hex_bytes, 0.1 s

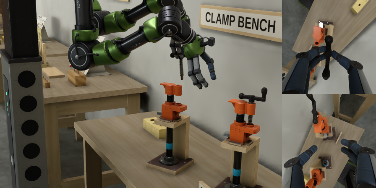R 220 321 1387, 41 91 -11, -56 15 -82, 61, tips 0 -40 146, 12 38 147, -12 38 147. L 156 282 1657, 6 100 -4, 56 0 83, 9, tips 0 12 144, 12 -14 146, -12 -13 146. Base. Camera 736, 0 26 97, 100 0 0

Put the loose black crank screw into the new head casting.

8008008008008008008348008008008008008008008008007CB78981882582181CFFF800800800800800800800800800800800800
